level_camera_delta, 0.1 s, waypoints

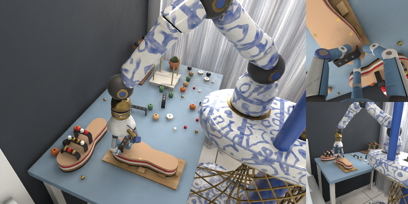R -74 627 487, -2 100 -5, -99 -3 -13, 28, tips 0 -22 147, 19 11 146, -19 11 146. Base. Camera 1490, 4 65 76, 100 -6 0

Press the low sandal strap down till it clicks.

R508478520501500500490t500507500i497499500m503498500 B500501500
